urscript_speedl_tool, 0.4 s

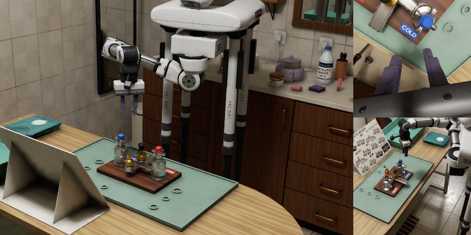R -162 699 1834, 0 100 0, -97 0 -26, 34. Base. Camera 935, 1 36 93, 100 -3 0

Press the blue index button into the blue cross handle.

speedl(in_tool([-0.075, -0.090, -0.072, 0.01, -0.01, 0.00]), a=5)
rq_move(176)
set_base([0.000, 0.000, 0.000])
